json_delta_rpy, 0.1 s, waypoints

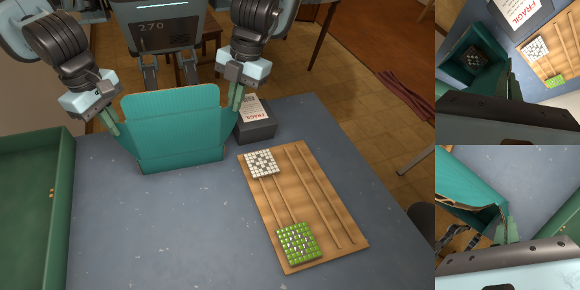R 651 -179 975, 17 15 -97, 76 -65 3, 3. L 662 100 995, 15 -16 -98, 80 60 3, 5. Base. Camera 1056 -58 1404, -57 17 -81, 26 96 2

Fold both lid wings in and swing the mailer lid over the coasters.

{"right": {"position": {"x": -3.4, "y": 3.0, "z": -0.9}, "rotation": {"roll": 0.2, "pitch": 0.1, "yaw": -5.1}, "grip": 0.06}, "left": {"position": {"x": -2.8, "y": -3.9, "z": -2.9}, "rotation": {"roll": -0.4, "pitch": -0.3, "yaw": 5.5}, "grip": 0.06}, "base": {"forward": -0.1, "left": -0.2, "turn_left": 0.0}}
